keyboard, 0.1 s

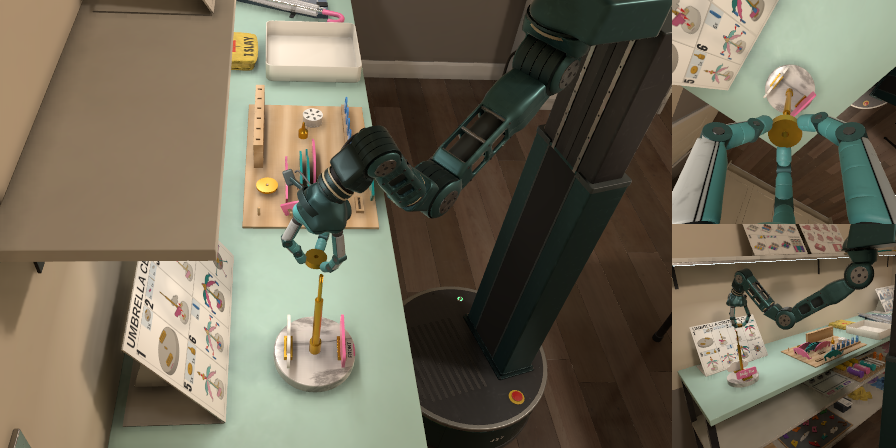R 27 881 760, -6 100 -5, 98 7 21, 34, tips 0 -24 152, 22 13 152, -22 13 152. Base. Camera 1183, 5 72 69, 100 -7 0

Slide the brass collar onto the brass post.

> d2 f3 s4 i1 l1 x15
